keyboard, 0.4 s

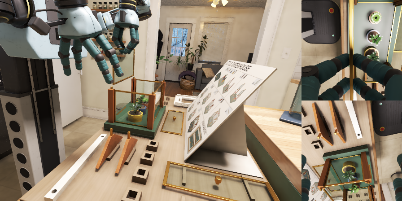R -137 58 387, 14 95 28, -89 0 45, 112, tips 19 -66 131, 19 66 131, -19 66 131, -19 -66 131. L -95 8 629, -3 100 0, 97 3 -22, 0, tips 19 6 130, 19 -7 131, -19 -7 131, -19 7 130. Base. Camera 295, 2 30 95, 100 -7 0

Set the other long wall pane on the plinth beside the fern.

L> a1 f9
